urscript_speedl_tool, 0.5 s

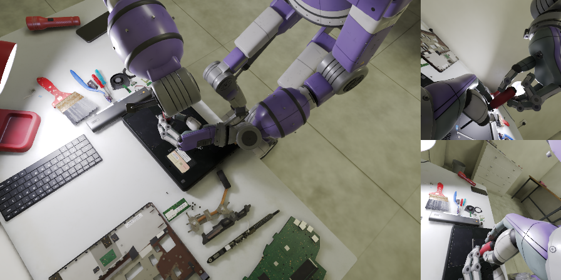R -60 630 407, 0 100 -4, -17 3 98, 17, tips 15 31 125, 24 62 126, 7 63 125, -10 40 66. L -67 682 409, -80 2 60, 60 5 80, 10, tips 16 -30 125, 21 -55 126, 4 -55 125, -10 -34 99. Base. Camera 788, 7 89 45, 100 -8 0

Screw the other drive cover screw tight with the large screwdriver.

speedl(in_tool([0.000, 0.000, 0.005, -0.01, 0.00, 0.03]), a=5) # right
rq_move(255) # right
set_thumb([0.009, 0.067, -0.038]) # right
set_index([-0.004, -0.041, -0.017]) # right
set_middle([-0.002, -0.039, -0.017]) # right
set_ring([0.000, 0.000, -0.011]) # right
speedl(in_tool([0.000, 0.000, 0.000, 0.00, 0.00, 0.00]), a=5) # left
rq_move(229) # left
set_thumb([0.000, 0.000, 0.000]) # left
set_index([0.000, 0.000, 0.000]) # left
set_middle([0.000, 0.000, 0.000]) # left
set_ring([0.000, 0.000, 0.000]) # left
set_base([0.000, 0.000, 0.000])
